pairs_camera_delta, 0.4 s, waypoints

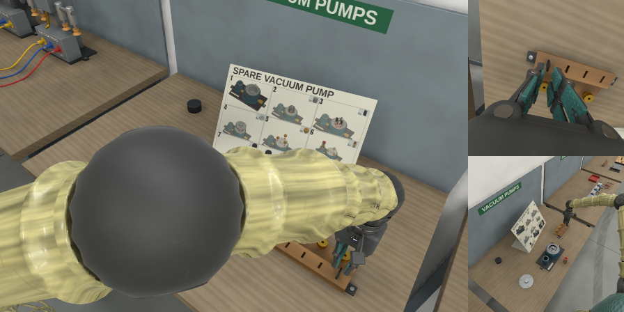R 252 233 769, -2 72 70, -79 -43 43, 16. Base. Camera 1653, 2 -71 -70

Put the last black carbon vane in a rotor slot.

position x=+0 y=+8 z=+8 rotation rx=+0.0 ry=+0.3 rz=+0.2 | base forward=+0 left=+0 turn_left=+0.0
